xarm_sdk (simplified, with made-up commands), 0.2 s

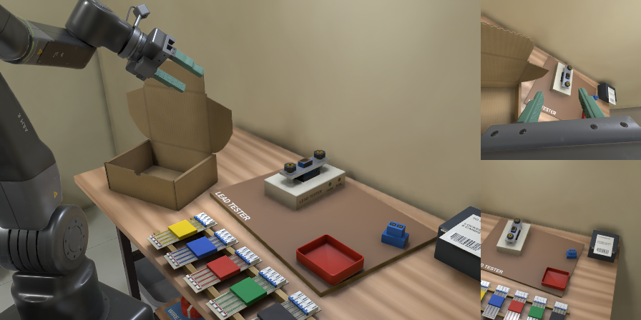R 447 -37 307, 61 -49 -63, -5 -81 58, 60. Camera -302 -662 573, 75 50 -43, 54 -84 -5
arm.set_servo_cartesian([446.9, -37.2, 307.0, 137.1, -31.2, 22.3])
arm.set_gripper_position(466)

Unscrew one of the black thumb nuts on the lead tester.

arm.set_servo_cartesian([464.7, -69.4, 316.7, 154.2, -39.8, -0.8])
